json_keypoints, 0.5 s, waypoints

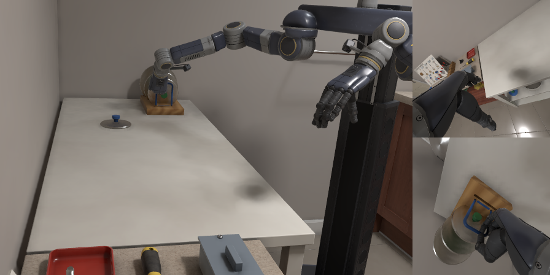R 186 -827 128, -54 -84 -9, 8 6 -100, 0, tips 18 37 105, 19 53 108, 6 45 63, -10 43 56, -22 42 51. L 455 182 237, 0 1 -100, -95 30 0, 96, tips 15 12 123, 21 -106 124, 4 -106 125, -13 -107 122, -28 -104 102. Base. Camera 1423 698 487, -68 -67 -29, -71 70 7
{"right": {"points": [250.4, -726.7, 138.4, 185.0, -827.8, 137.7, 186.5, -826.7, 117.8], "thumb": [18.1, 37.4, 105.1], "index": [19.2, 53.3, 107.6], "middle": [6.4, 44.5, 63.0], "ring": [-9.9, 43.2, 56.2], "little": [-22.0, 42.0, 51.0]}, "left": {"points": [454.8, 180.9, 357.3, 399.3, 198.9, 237.4, 510.0, 164.2, 237.1], "thumb": [15.0, 12.0, 123.1], "index": [21.1, -105.7, 124.2], "middle": [4.0, -106.2, 125.3], "ring": [-12.5, -106.9, 121.5], "little": [-28.1, -104.4, 102.2]}, "base": [0.0, 0.0, 0.000]}

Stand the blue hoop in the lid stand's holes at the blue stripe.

{"right": {"points": [249.9, -727.3, 127.0, 184.5, -828.4, 126.1, 186.0, -827.2, 106.2], "thumb": [19.1, 52.5, 97.0], "index": [23.2, 35.3, 92.6], "middle": [6.4, 44.6, 62.9], "ring": [-10.0, 43.4, 56.0], "little": [-21.6, 42.0, 51.0]}, "left": {"points": [454.6, 181.2, 357.3, 399.2, 199.1, 237.4, 509.8, 164.4, 237.2]}}
